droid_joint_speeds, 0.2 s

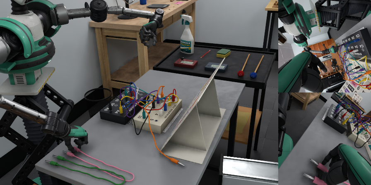R joints 34 99 -83 125 119 -15 -68, 244 -297 815, -5 4 -100, 57 82 0, 8, tips 15 30 124, 16 63 125, 6 43 74, -10 40 66, -21 39 60. L joints 95 30 -120 30 0 110 -5, 562 203 1075, 26 -86 -43, 95 30 -1, 8, tips 15 -30 124, 15 -63 125, 6 -43 74, -10 -40 66, -22 -39 59. Torso joints 314. Base. Camera 580 -1249 1550, -6 89 -46, 100 3 -7

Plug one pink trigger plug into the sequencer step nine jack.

[0.00, 0.00, 0.00, 0.00, -0.01, 0.00, 0.01, 0.95, 0.005, 0.014, 0.000, -0.001, -0.021, 0.001, 0.000, 0.000, 0.000, 0.000, 0.000, 0.000, 0.000, 0.000, 0.000, 0.00, 0.00, 0.00, 0.00, 0.00, 0.00, 0.00, 0.91, 0.000, 0.000, 0.000, 0.000, 0.000, 0.000, 0.000, 0.000, 0.000, 0.000, 0.000, 0.000, 0.000, 0.000, 0.000, 0.000, 0.000, 0.000, 0.00]
